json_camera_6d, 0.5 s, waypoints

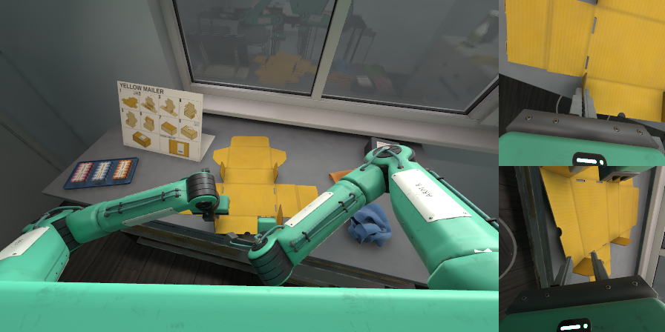R 46 192 599, 2 -1 100, 2 -100 -1, 36. L -116 169 660, 2 52 85, 100 1 -2, 2. Base. Head 1 50. Camera 678, 0 -64 -77
{"right": {"position": [0.046, 0.192, 0.599], "rotation": [-1.000, -0.021, 0.018, 0.021, -1.000, -0.010], "gripper": 0.036}, "left": {"position": [-0.116, 0.169, 0.660], "rotation": [0.016, -0.854, 0.521, 1.000, 0.006, -0.021], "gripper": 0.002}, "base": [0.000, 0.000, 0.000], "head": [0.017, 0.874]}

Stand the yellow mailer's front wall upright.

{"right": {"position": [0.047, 0.192, 0.615], "rotation": [-1.000, -0.021, 0.018, 0.021, -1.000, -0.010], "gripper": 0.036}, "left": {"position": [-0.115, 0.144, 0.677], "rotation": [0.019, -0.498, 0.867, 1.000, 0.004, -0.020], "gripper": 0.000}, "base": [0.000, 0.000, 0.000], "head": [0.018, 0.874]}
